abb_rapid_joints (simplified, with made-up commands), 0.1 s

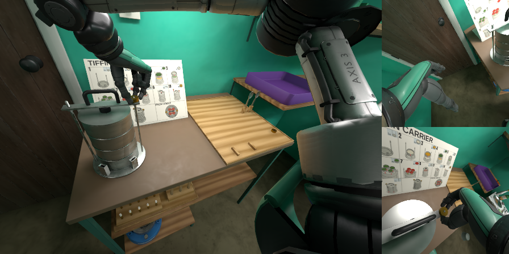R joints 143 25 -117 94 95 -99 116, 542 -137 246, -2 1 -100, 51 -86 -2, 21, tips 9 29 124, 24 64 125, 6 66 125, -10 42 56, -22 42 51. L joints 81 63 -32 125 73 -106 47, 459 245 281, 0 0 -100, -100 0 0, 96, tips 15 12 123, 21 -106 124, 4 -106 125, -13 -107 122, -28 -104 102. Torso joints 185. Base. Head -35 29. Camera 163 -51 441, 60 -50 -62, -56 -82 12
T_ROB_R: MoveAbsJ [143.3,24.8,-117.5,94.2,95.0,-98.8,115.9], v10, fine, tool0;
T_ROB_R: g_MoveTo 21.2;
T_ROB_R: Set_thumb [9.0,28.6,123.8];
T_ROB_R: Set_index [24.1,64.0,125.5];
T_ROB_R: Set_middle [5.9,65.7,125.5];
T_ROB_R: Set_ring [-10.0,41.6,56.1];
T_ROB_R: Set_little [-21.8,41.5,51.1];
T_ROB_L: MoveAbsJ [81.2,62.6,-31.7,124.9,73.1,-106.0,47.3], v10, fine, tool0;
T_ROB_L: g_MoveTo 96.0;
T_ROB_L: Set_thumb [15.1,12.0,123.1];
T_ROB_L: Set_index [21.1,-105.7,124.2];
T_ROB_L: Set_middle [4.0,-106.2,125.3];
T_ROB_L: Set_ring [-12.5,-106.9,121.5];
T_ROB_L: Set_little [-28.1,-104.4,102.2];
Set_torso [184.9];
Set_base [0.0,0.0,0.0];
Set_head [-35.1,29.4];

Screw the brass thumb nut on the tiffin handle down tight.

T_ROB_R: MoveAbsJ [144.8,34.4,-116.0,104.4,87.9,-86.9,96.3], v500, fine, tool0;
T_ROB_R: g_MoveTo 25.6;
T_ROB_R: Set_thumb [9.6,25.5,123.9];
T_ROB_R: Set_index [24.1,67.4,125.5];
T_ROB_R: Set_middle [5.9,69.7,125.5];
T_ROB_R: Set_ring [-10.0,41.0,57.1];
T_ROB_R: Set_little [-21.1,40.7,51.9];
T_ROB_L: MoveAbsJ [81.2,62.5,-31.8,124.8,73.0,-106.1,47.3], v10, fine, tool0;
Set_base [-0.1,0.0,0.0];
Set_head [-35.0,29.4];
